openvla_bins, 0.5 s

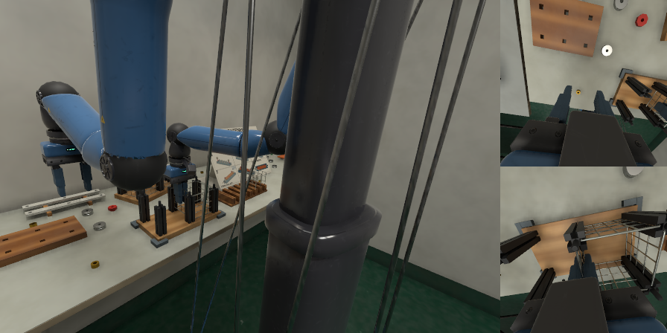R -239 112 785, -6 95 30, 65 -19 74, 6. L -454 56 587, -7 95 29, 65 -18 74, 45. Base. Camera 439, 7 -95 -30

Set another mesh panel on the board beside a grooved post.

127 138 131 128 128 128 0 128 128 128 128 128 128 121 128 128 128
